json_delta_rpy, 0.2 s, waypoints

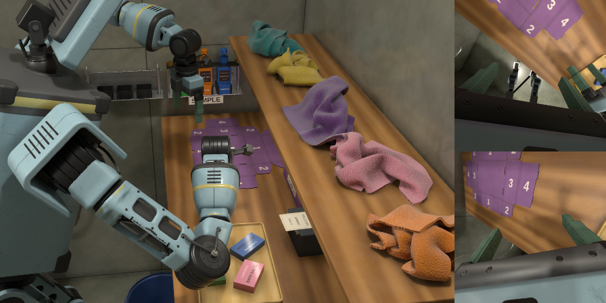R 493 -141 119, 41 49 -77, 3 -85 -52, 110. L 497 35 250, 0 0 -100, 0 -100 0, 110. Base. Camera -230 -1166 937, 51 70 -51, 81 -58 1

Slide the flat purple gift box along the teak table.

{"right": {"position": {"x": 0.2, "y": 0.8, "z": 0.1}}, "left": {"position": {"x": 0.3, "y": 1.1, "z": -0.1}}, "base": {"forward": 6.5, "left": -19.9, "turn_left": 1.2}}
